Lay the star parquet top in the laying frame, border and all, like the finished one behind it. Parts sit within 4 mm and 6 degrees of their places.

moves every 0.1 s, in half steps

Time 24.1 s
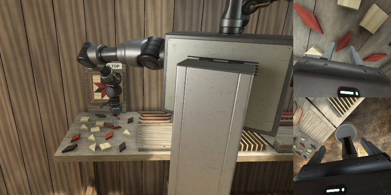C520 R596550483500600500589500454110e655466463 L457655548500600500468500595047e436541510

L500530500
L500518500
L500508500
hold
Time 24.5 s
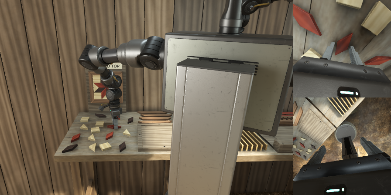C520 R596550483500600500589500454110e655466463 L457659548500600499469501595047e437544512

hold
L500498500500500500460
L500498500500500500460
L500498500500500500460
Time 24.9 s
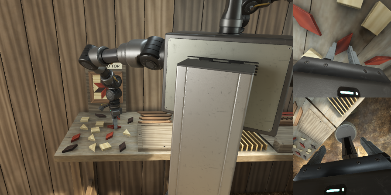C520 R596550483500600500589500454110e655466463 L457659548500600499469501595034e437544512

L502500500500500500464
hold
hold
L500500500
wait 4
L500486500
L502472498
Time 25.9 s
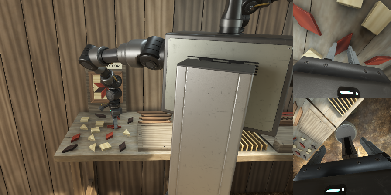C520 R596550483500600500589500454110e655466463 L457658548500600499469501595034e437543511

L510466496
L526470491500502500500
L553474482500504500500
L577476473500506500500
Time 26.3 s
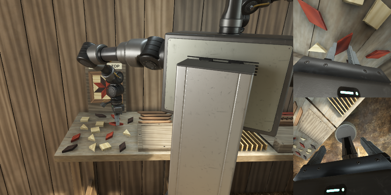C520 R596550483500600500589500454110e655466463 L462652546500600500470500595034e436540510

L598478466500508500500
L606480465500510500500
L608482463500510500500
L608484463500510500500
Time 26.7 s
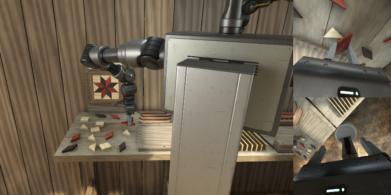C520 R596550483500600500589500454110e655466463 L482648539500600500476500597034e439544514

L608486463498510500500e542532544
L608486465498510498500e554532550
L610488465498510500500
L608490463500510500500
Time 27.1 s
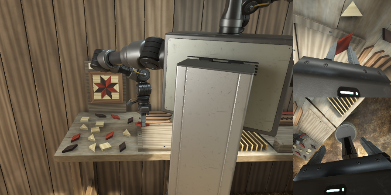C520 R596550483500600500589500454110e655466463 L504645531500600500482500598034e450551523

L610494463500510500500e591536564
L608496463500508500500e607518571
L608502465500508500500e623502575
L604506464500510500500e629496568
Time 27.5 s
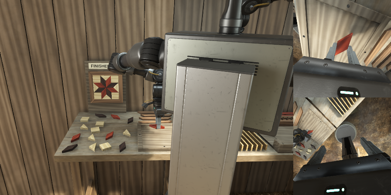C520 R596550483500600500589500454110e655466463 L526645524500600500488500599034e470555537

L589510470498508500500e622492553
L571512475498506500500e597496536
L545510484500504500500
L522508491
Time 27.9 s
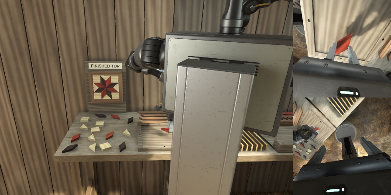C520 R597550483500600500589500454110e655466463 L541647519500600500493500600034e491555545

L508504496
hold
hold
hold
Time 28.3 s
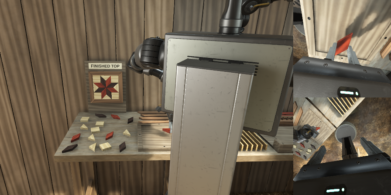C520 R596550483500600500589500454110e655466463 L542647518500600500493500600034e492556545

hold
hold
hold
L498512500
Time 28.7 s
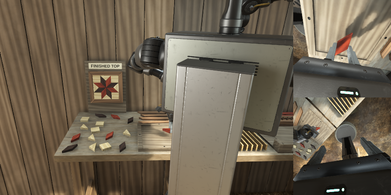C520 R596550483500600500589500454110e655466463 L542647518500600500494500600034e492556545

L498524500
L500532500
L500532500
L498524498
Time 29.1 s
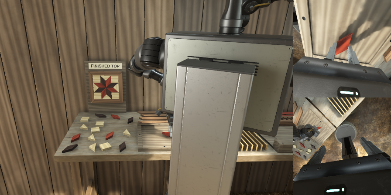C520 R596550483500600500589500454110e655466463 L542654518500600500494500600034e492560543

L496512498
L496506498
L498502500500500500510
L500500500500500500509
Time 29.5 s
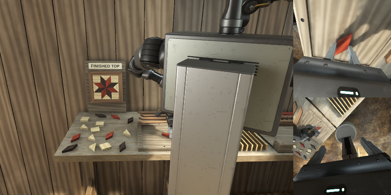C520 R596550483500600500589500454110e655466463 L541655518500600500494500600043e491561543

hold
hold
L500500500
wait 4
L500488500
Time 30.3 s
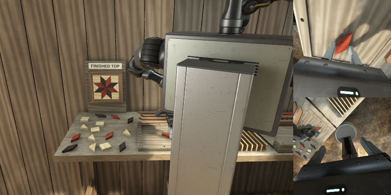C520 R596550483500600500589500454110e655466463 L541655518500600500494500600043e491561543

L498474500500502500500
L490462506
L476462511500504500540
L449466528500510500540
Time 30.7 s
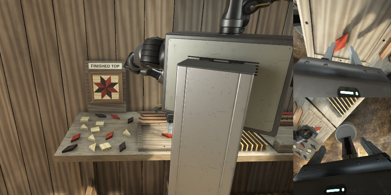C520 R596550483500600500589500454110e655466463 L538648520500600500496500600045e488556544

L420476541500516502540
L400486550500520504540
L391494555500520504528e398458460
L391498557500520506500
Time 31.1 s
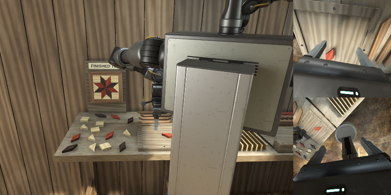C520 R596550483500600500589500454110e655466463 L518645530498600500509500600095e469549538

L391498557500522506500
L393498557502522506500
L391500557502522508500
L391500555504522508500
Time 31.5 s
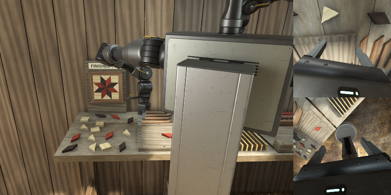C520 R596550483500600500589500454110e655466463 L497645542493600501524501597095e454543529

L391500557504522508500
L391500557504522508500
L391500557504522510500
L393498557504520510500
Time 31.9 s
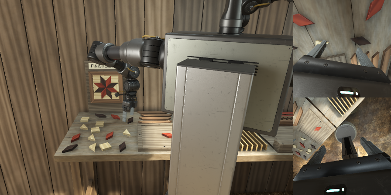C520 R596550483500600500589500454110e655466463 L475645554488599505538500592095e445540522

L393498557504520508500
L391500559504522508500e483490481
L391500557506522508500e487490485
L391500557506522506500e494494496
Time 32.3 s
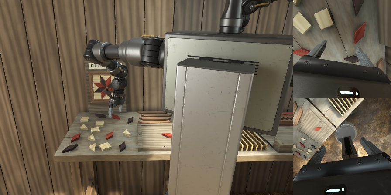C520 R596550483500600500589500454110e655466463 L453645566484598509552500586095e442538518

L393502557504522504500
L395508556504522504500
L398514554504520504500
L412518548502518504500
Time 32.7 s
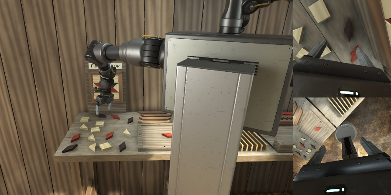C520 R596550483500600500589500454110e655466463 L432647577483598513563500577095e443540519

L428518541502514502500
L457516526502510500500
L477512513
hold
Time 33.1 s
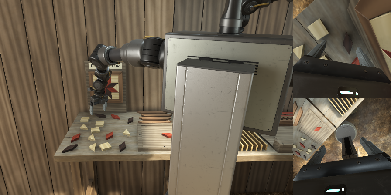C520 R596550483500600500589500454110e655466463 L423650582484598515568500574095e447544523

hold
L500500500500500502500
L500500500
hold
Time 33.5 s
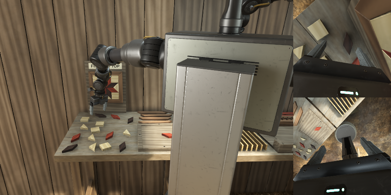C520 R596550483500600500589500454110e655466463 L423650582483597515568500573095e448545523

hold
hold
L500510498
L500522496500498500500
L500534496
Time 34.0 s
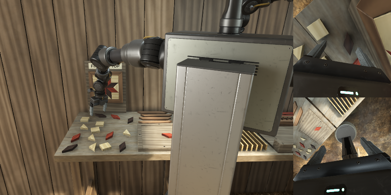C520 R596550482500600500589500454110e655466463 L423652582483597515568500574095e449546524

L500536498
L502528500
L500516500502498500500
hold
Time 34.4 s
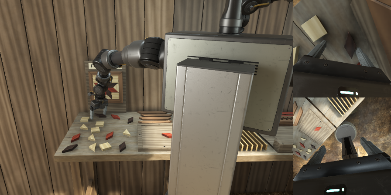C520 R596550483500600500589500454110e655466463 L423658582483597515567500574095e451551525

L500502498
hold
L500500500500500500460
L500500500500500500460
